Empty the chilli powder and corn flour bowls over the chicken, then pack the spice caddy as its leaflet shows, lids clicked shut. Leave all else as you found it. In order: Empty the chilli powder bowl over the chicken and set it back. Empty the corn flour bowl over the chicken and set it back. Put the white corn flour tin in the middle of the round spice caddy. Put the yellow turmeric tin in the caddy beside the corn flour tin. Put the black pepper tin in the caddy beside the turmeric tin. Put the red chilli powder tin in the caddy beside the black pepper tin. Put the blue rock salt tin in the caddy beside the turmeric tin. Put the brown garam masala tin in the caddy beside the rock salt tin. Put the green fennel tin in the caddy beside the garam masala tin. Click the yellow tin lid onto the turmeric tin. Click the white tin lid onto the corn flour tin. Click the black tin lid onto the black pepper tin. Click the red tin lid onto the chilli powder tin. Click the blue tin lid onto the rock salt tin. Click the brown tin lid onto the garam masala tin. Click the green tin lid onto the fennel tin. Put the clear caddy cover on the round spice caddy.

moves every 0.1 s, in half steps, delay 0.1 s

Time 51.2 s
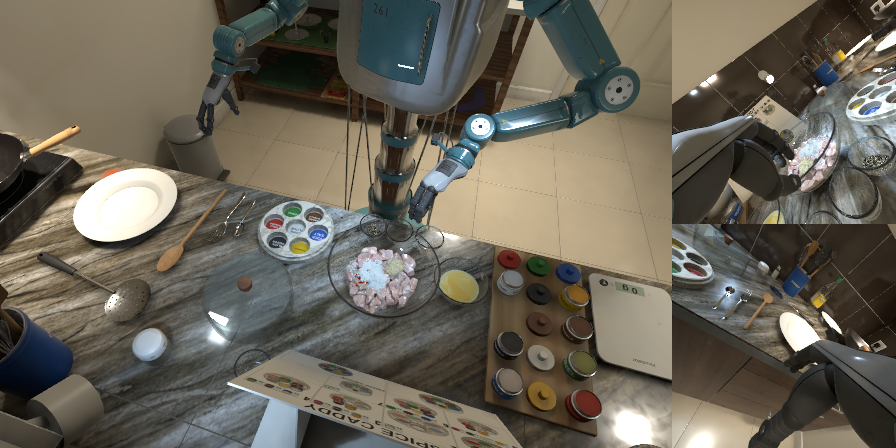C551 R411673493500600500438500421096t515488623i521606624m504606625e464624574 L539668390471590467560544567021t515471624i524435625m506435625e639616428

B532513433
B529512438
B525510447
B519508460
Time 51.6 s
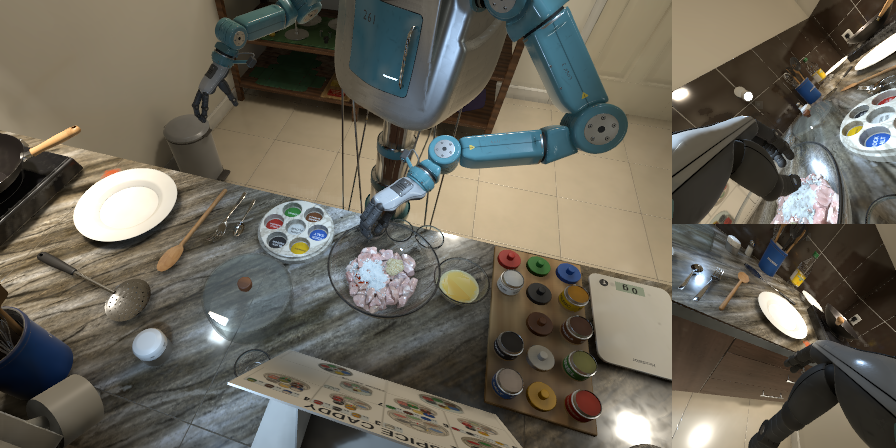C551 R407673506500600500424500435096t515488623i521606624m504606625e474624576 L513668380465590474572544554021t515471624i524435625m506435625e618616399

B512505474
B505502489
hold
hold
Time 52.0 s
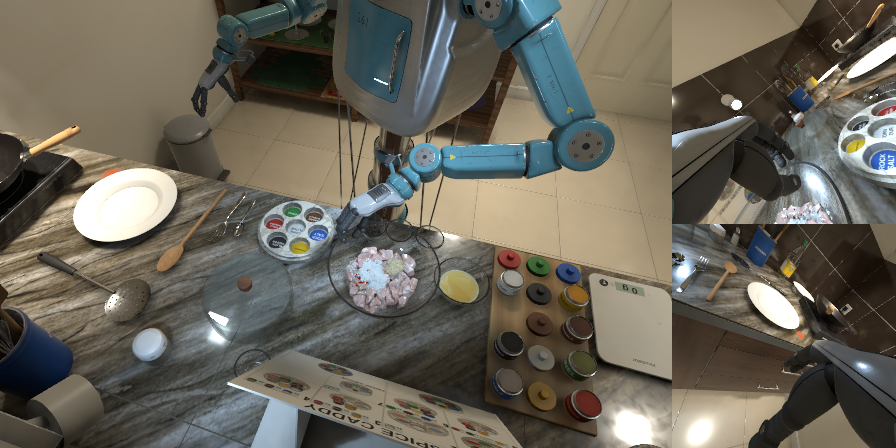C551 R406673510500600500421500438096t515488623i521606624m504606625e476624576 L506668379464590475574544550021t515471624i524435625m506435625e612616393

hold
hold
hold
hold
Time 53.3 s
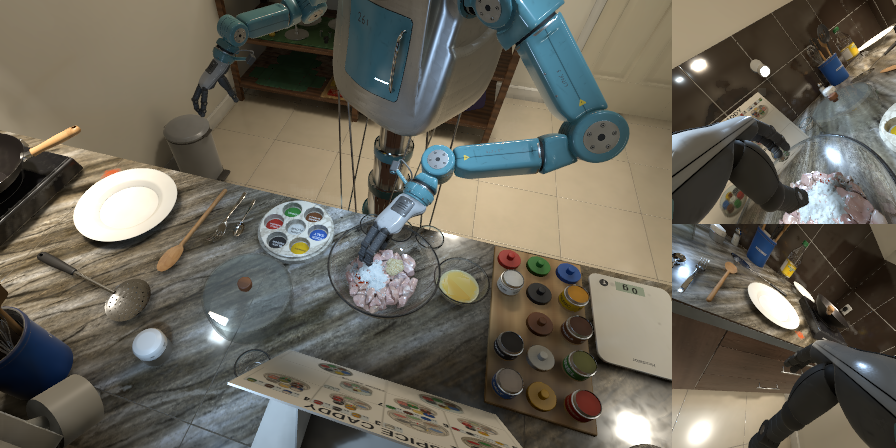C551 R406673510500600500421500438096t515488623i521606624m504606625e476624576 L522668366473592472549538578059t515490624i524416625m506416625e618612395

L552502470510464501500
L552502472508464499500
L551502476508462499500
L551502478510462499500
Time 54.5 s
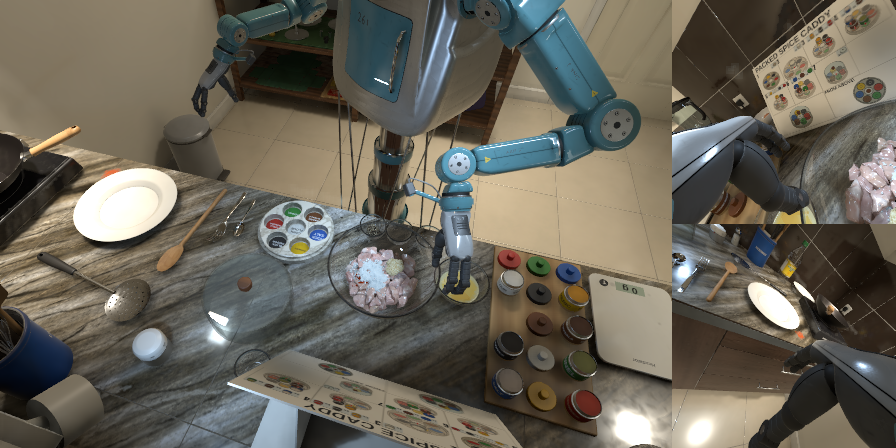C551 R406673510500600500421500438096t515488623i521606624m504606625e476624576 L556669353491597479473518595060t515491624i524416625m506416625e625612401

L557502499510462499500
L556504503510464499500
L558504505510464499500
L558506505510462501500
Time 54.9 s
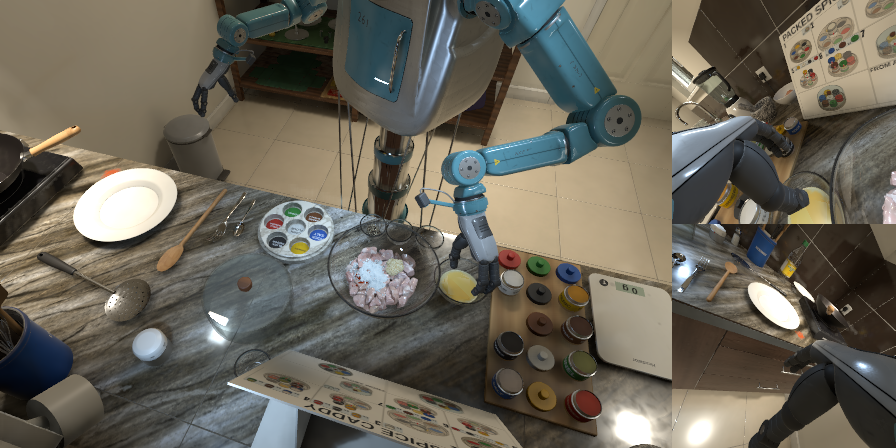C551 R406673510500600500421500438096t515488623i521606624m504606625e476624576 L568670354496599484449512585060t515491624i524416625m506416625e626613405

L558506507510462501500e508504519
L559506509510464499500e510502519
L561506511510464499500e509502523
L563510515510462499500e509506527
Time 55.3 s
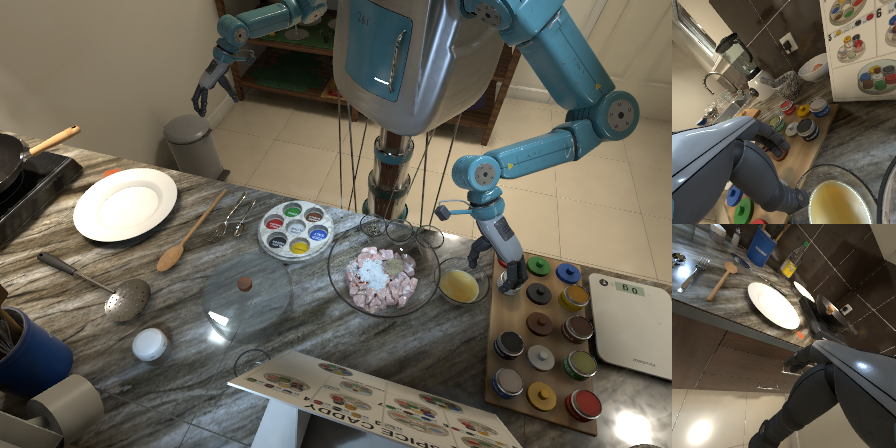C551 R406673510500600500421500438096t515488623i521606624m504606625e476624576 L581671356499600491428505569060t515491624i524416625m506416625e628613410

L564514518508462499500e509506529
L562520519508464499500e509506529
L550528516508470501500
L535530512506478501500
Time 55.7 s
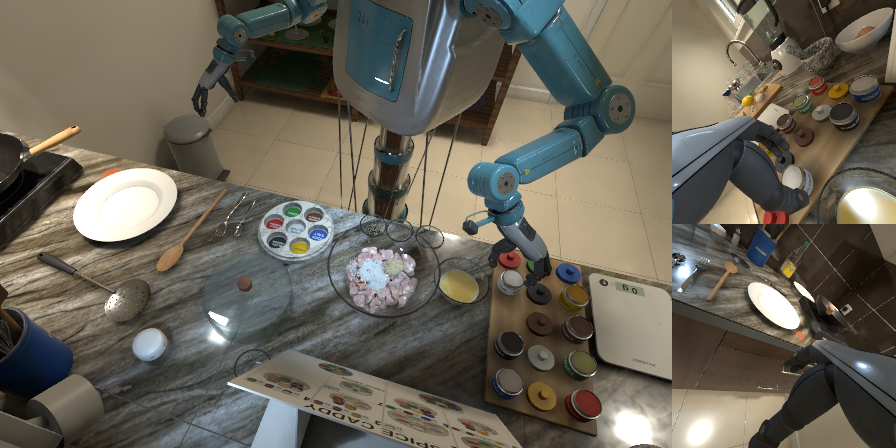C551 R406673510500600500421500438096t515488623i521606624m504606625e476624576 L594675360500600498412501547060t515491624i524416625m506416625e630615416

L517520506
hold
hold
L500500500
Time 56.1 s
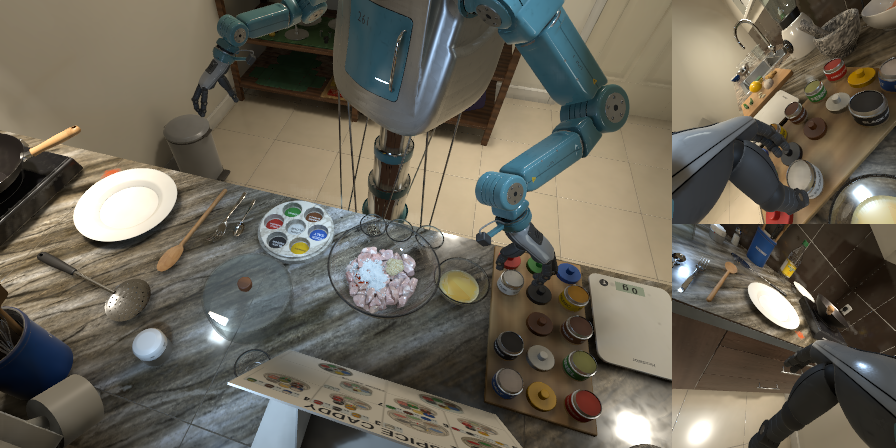C551 R406673510500600500421500438096t515488623i521606624m504606625e476624576 L598678361500600499409500541060t515491624i524416625m506416625e630616418

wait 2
L500518502
L498536504
L498544502
L500538500
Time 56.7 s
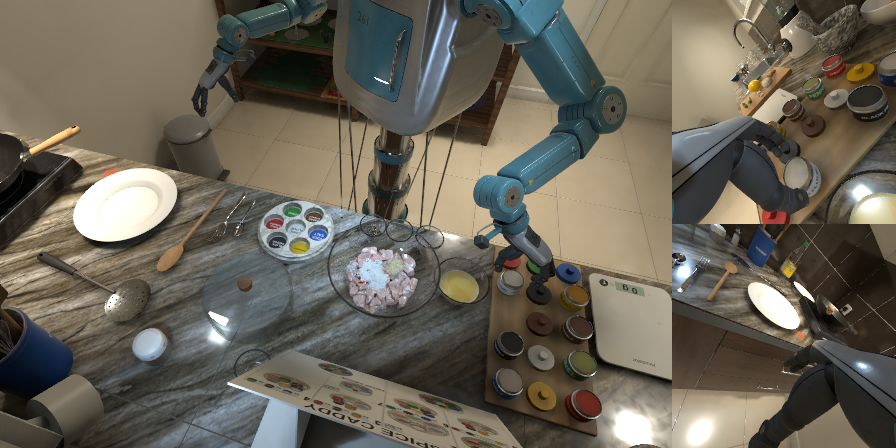C551 R406673510500600500421500438096t515488623i521606624m504606625e476624576 L597683361500600500409500541060t515491624i524416625m506416625e628618418

L500524500
hold
L500500500
Lt500496500i500503500m500503500
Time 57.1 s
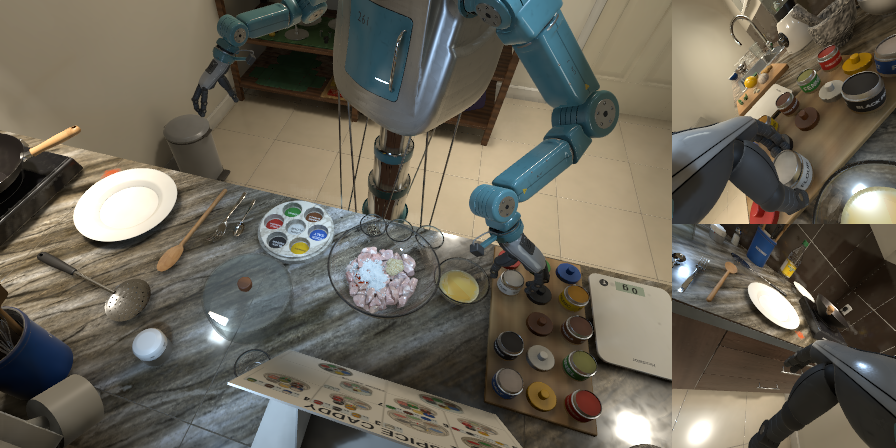C551 R406673510500600500421500438096t515488623i521606624m504606625e476624576 L597687362500600499409500541060t515491624i524416625m506416625e627619419

Lt500490500i500509500m500508500
Lt500497500i500501500m500502500
Lt501494500i499502500m500502500
Lt501489499i499504500m500504499
Lt501483497i499509499m500508498
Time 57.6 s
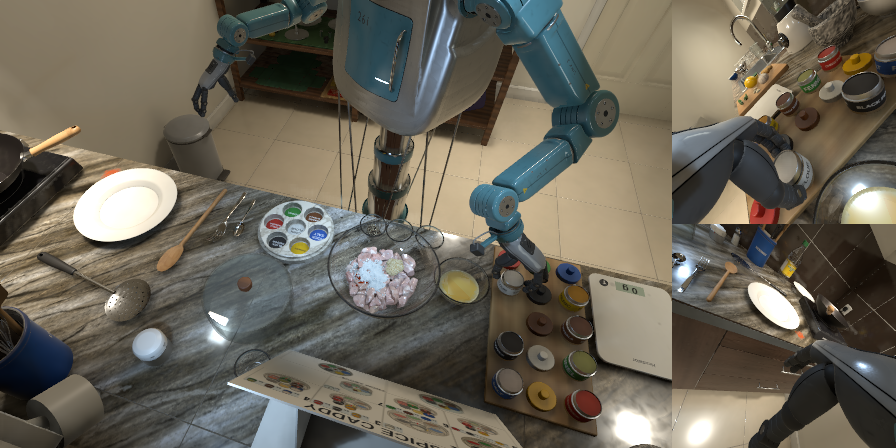C551 R406673510500600500421500438096t515488623i521606624m504606625e476624576 L597687362500600499409500541049t515484624i524420625m506420625e627619419

hold
Lt501486498i500509499m500508499
Lt501486498
hold
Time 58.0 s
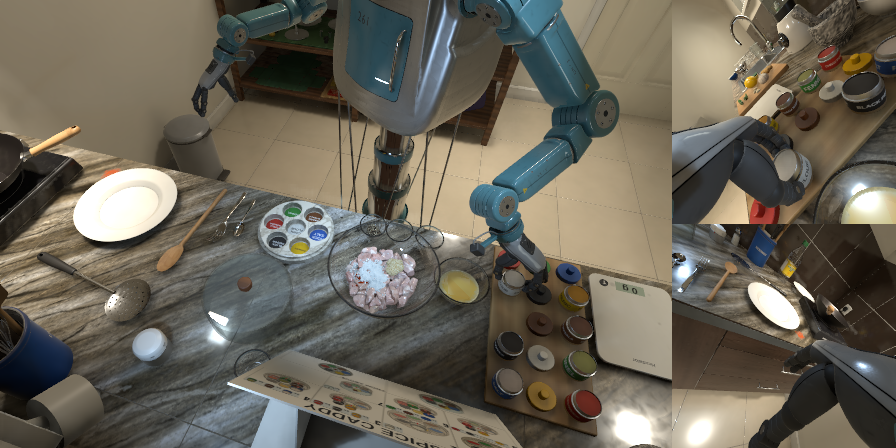C551 R406673510500600500421500438096t515488623i521606624m504606625e476624576 L598687362500600499409500541043t515481624i524423625m506422625e627619419

Li499508499
hold
hold
L500488500
L498474500e509488491
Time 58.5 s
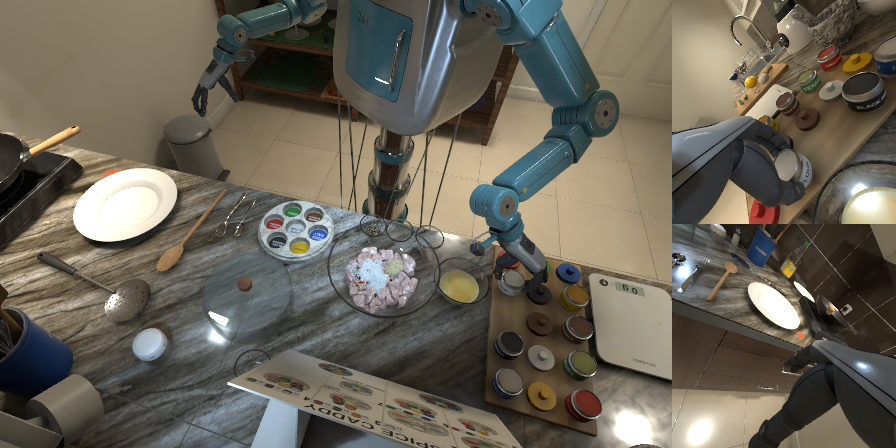C551 R406673510500600500421500438096t515488623i521606624m504606625e476624576 L597686361500600499409500541043t515481624i524423625m506423625e627619419

L489454495500512500500
L475442491502526500500
L459440485502534500500
L446450482500538500500
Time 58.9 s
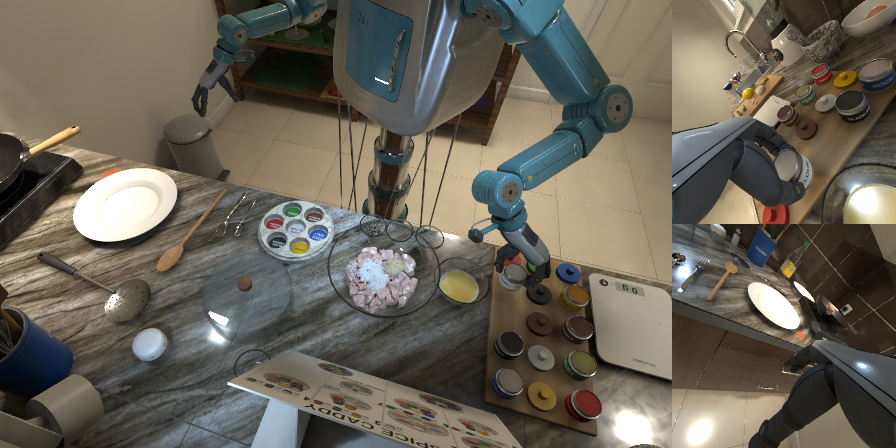C551 R406673510500600500421500438096t515488623i521606624m504606625e476624576 L593676360500600500416500555043t515481624i524423625m506423625e630614415

L436462478500538500500
L434470478500538500500e487486452
L434476480500538500500e486486452
L433482484500538500500e483488458
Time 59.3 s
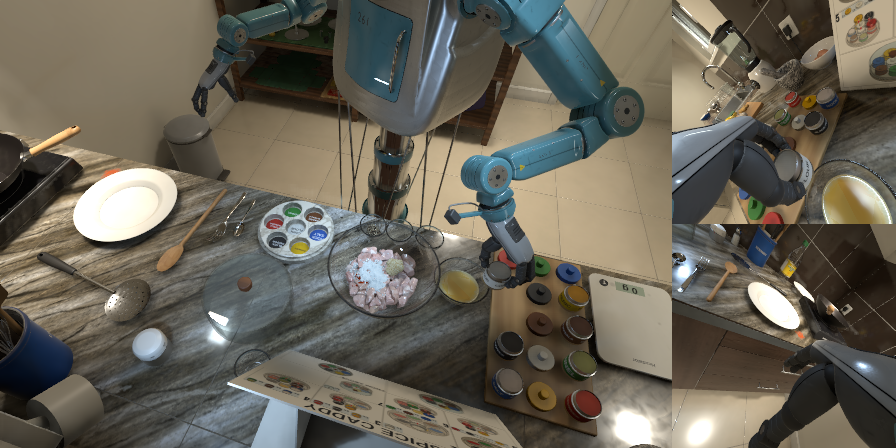C551 R406673510500600500421500438096t515488623i521606624m504606625e476624576 L579669355500600500435501576043t515481624i524423625m506423625e628611405

L433486486500538500500e480492463
L433488486500538502500e480492465
L435490488500538502500e480494467
L434492492500538500500e479496469
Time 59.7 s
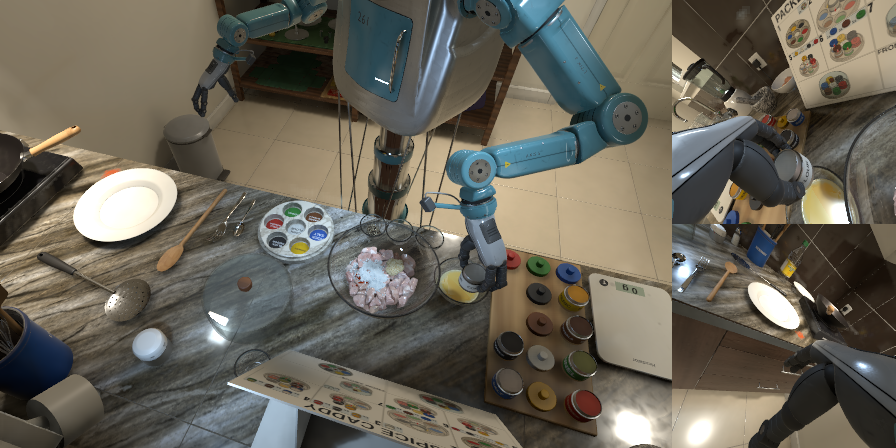C551 R406673510500600500421500438096t515488623i521606624m504606625e476624576 L565666352500600499458501591043t515481624i524423625m506423625e624609398

L436494495500538500500e479498473
L436496497502538502500e479498475
L436498498502538502500e478500479
L436498500500538502500e476502481
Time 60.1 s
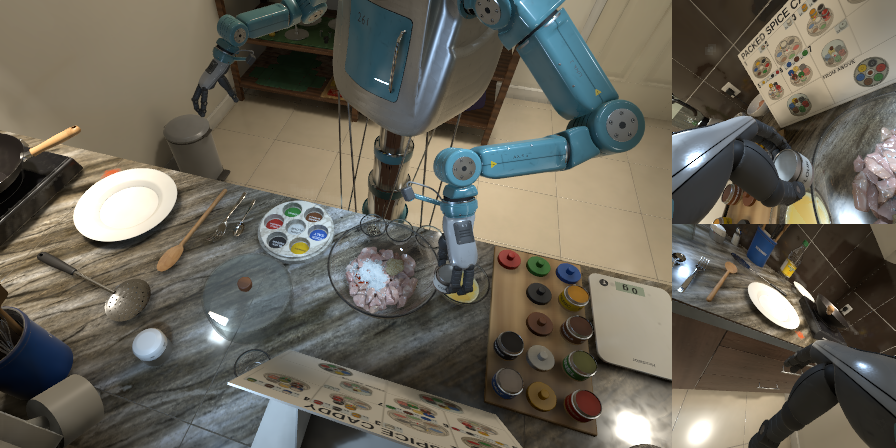C551 R406673510500600500421500438096t515488623i521606624m504606625e476624576 L551665352500600500485500599043t515481624i524423625m506423625e619609392

L437498503500538500500e476504483
L437498507500536500500e476506483
L436498511500538502500
L436500513500538502500
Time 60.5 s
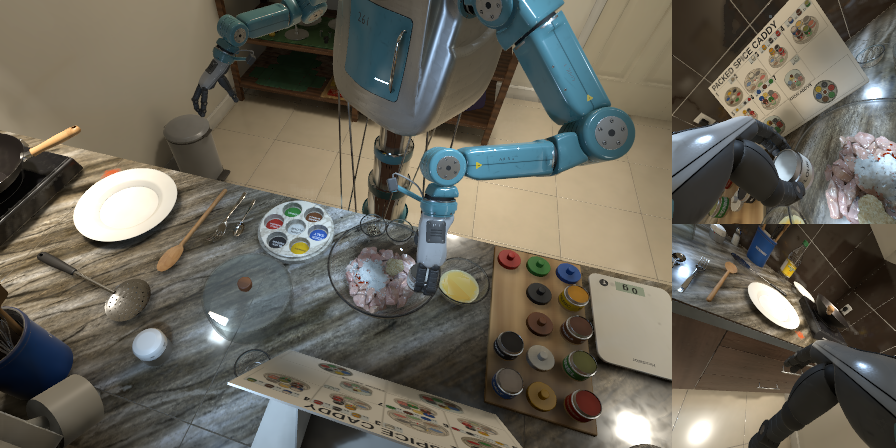C551 R406673510500600500421500438096t515488623i521606624m504606625e476624576 L538665353500600500513500599043t515481624i524423625m506423625e614611389

L438500515500538500500
L438500517502538500500
L435498521502538502500
L437498523500538502500
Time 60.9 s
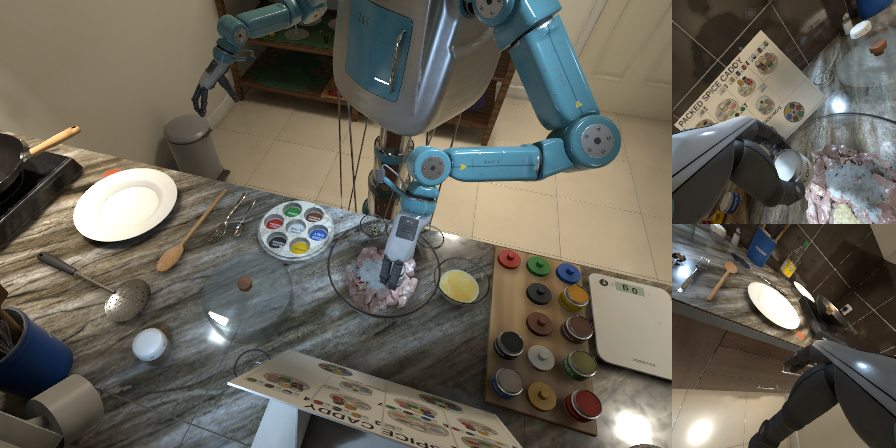C551 R406673510500600500421500438096t515488623i521606624m504606625e476624576 L524665356500600500540500592043t515481624i524423625m506423625e607613386

L438498527500538500500
L438500531500538500500
L437500535500538502500
L437500539500538502500
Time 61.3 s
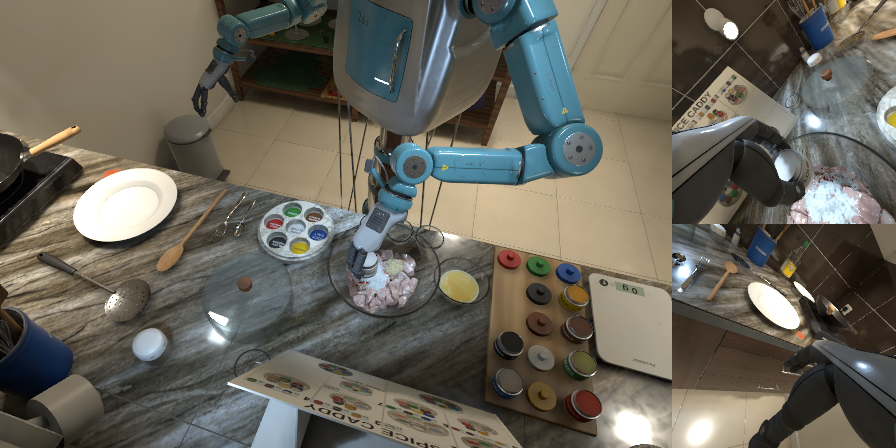C551 R406673510500600500421500438096t515488623i521606624m504606625e476624576 L511665362500600500564500577043t515481624i524423625m506423625e600616385

L437498543502536500500t502485497m500507498
L436498547502536500500
L435500555500536500500
L432502565500534502500
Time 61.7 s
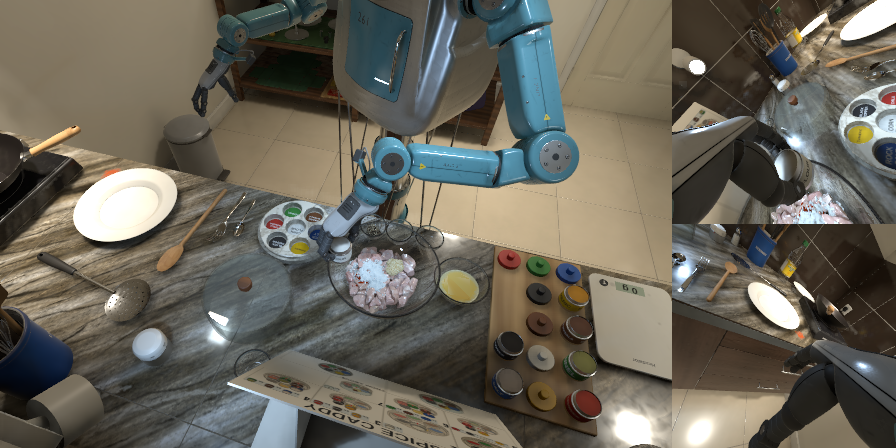C551 R406673510500600500421500438096t515488623i521606624m504606625e476624576 L497665372501600500582500557043t516481624i524423625m506423625e590619385

L429506574500522502500
L426510580500512500500e428534526
L430516582e426534534
L436524583
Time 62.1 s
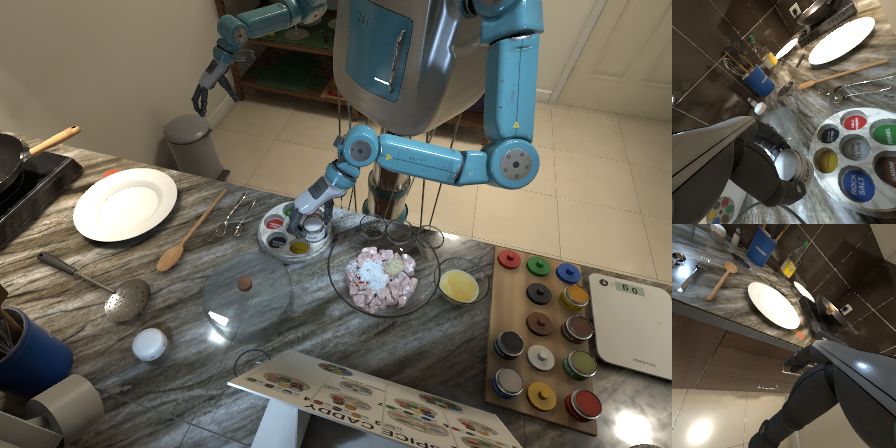C551 R406673510500600500421500438096t515488623i521606624m504606625e476624576 L482667389501600500588500548043t516481624i524423625m507423625e576626390

L444540580
L453552573
L470556549
L487548525
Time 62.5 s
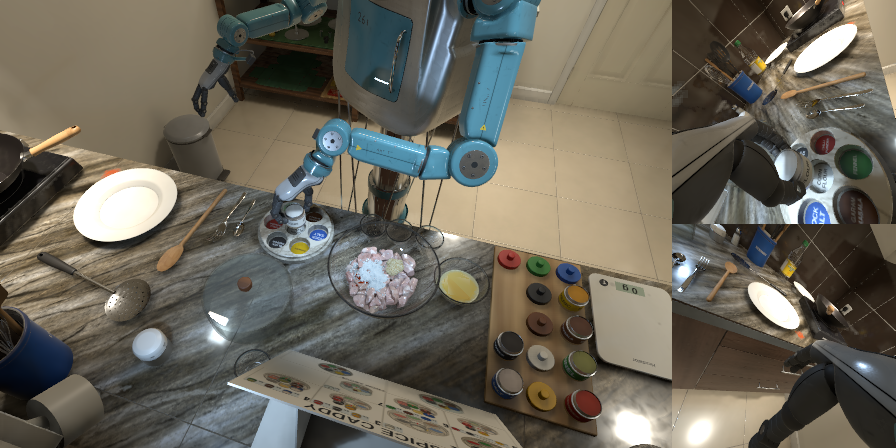C551 R406673510500600500421500438096t515488623i521606624m504606625e476624576 L472677403501600500588499548043t516481624i524423625m507423625e565633400

L497528508
L500510502
hold
hold
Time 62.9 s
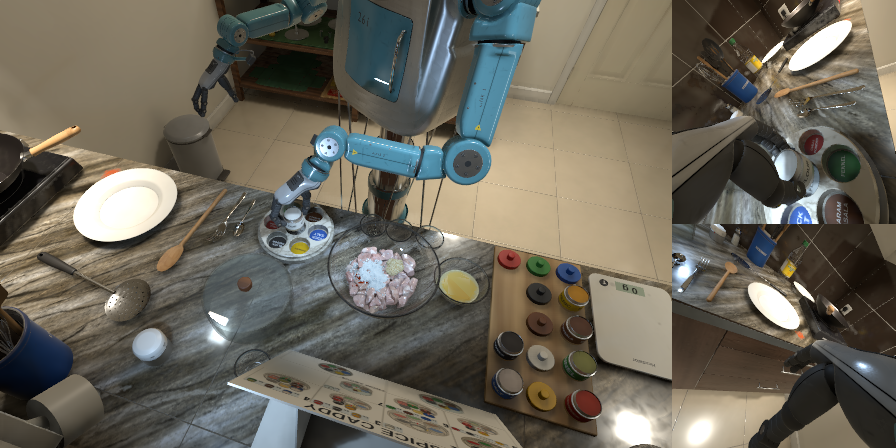C551 R406673510500600500421500438096t515488623i521606624m504606625e476624576 L472681404500600500588500548043t516481624i524423625m507423625e565633402

hold
L502510498
L504522498
L504526498
L502524500
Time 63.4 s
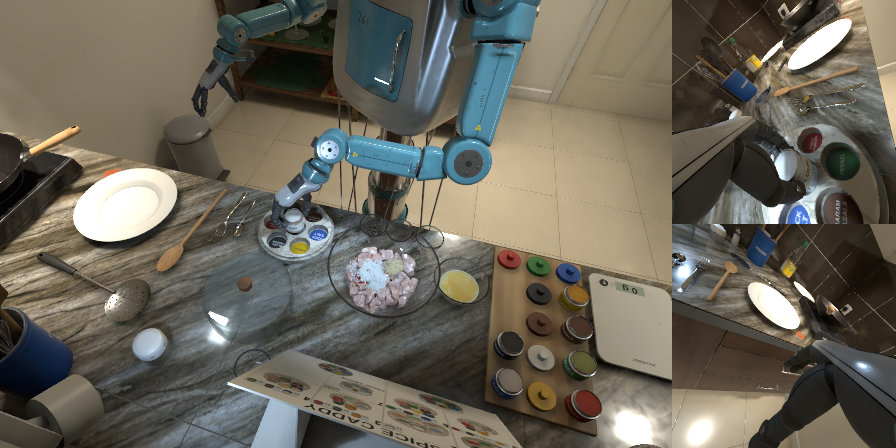C551 R406673510500600500421500438096t515488623i521606624m504606625e476624576 L472684404501600500588500548043t516481624i524423625m507423625e566634403

L500522500
L500520500
L500512500
hold
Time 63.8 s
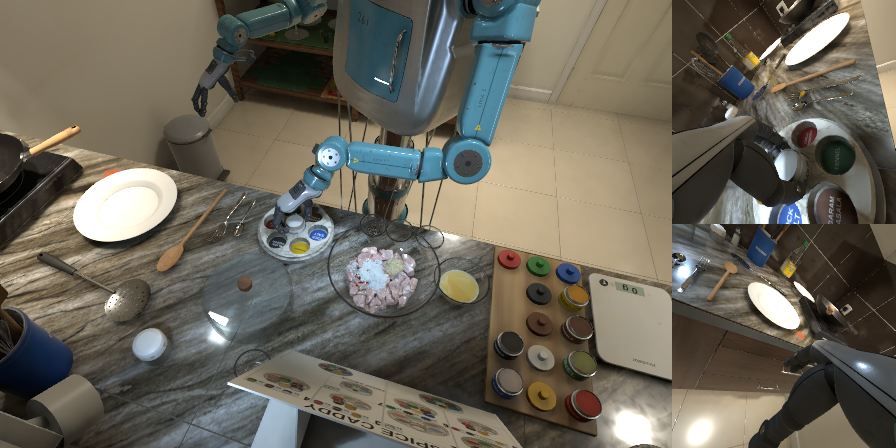C551 R406673510500600500421500438096t515488623i521606624m504606625e476624576 L472688404500600500588500548043t516481624i524423625m506423625e566634404

hold
L500502500t500492499i499504500m500503500
L500500500t500501500i500501500m500501500
Li500499500m500499500
Lt500501500i500498500m500498500
Lt500501500i500497500m500498500
Lt500501500i500498500m500498500
Lt500501500i500499500
L500486500t500501500i500501500m500501500
L500464500t500502500m500501500
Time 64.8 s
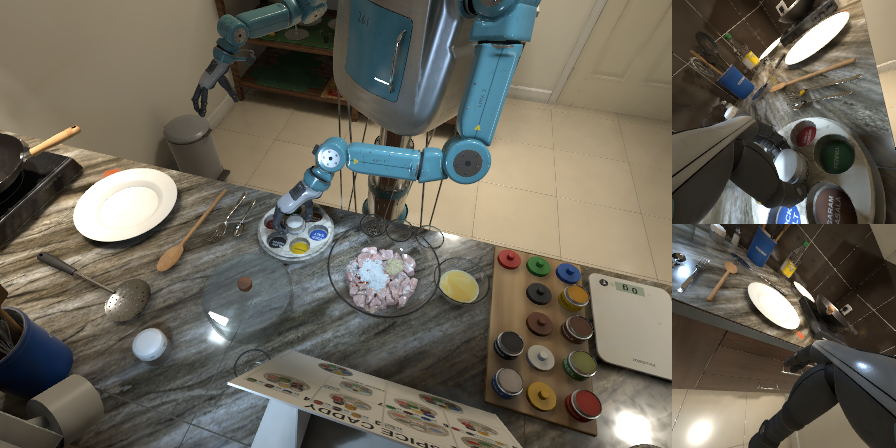C551 R406673510500600500421500438096t515488623i521606624m504606625e476624576 L472688404500600500588500548049t516484624i524420625m507420625e566634403

L512448487500492500500t499507500i500496500m500496500e508490481
L530440465500480500500t499506500
L549446445500470500500
L564462433500464500500
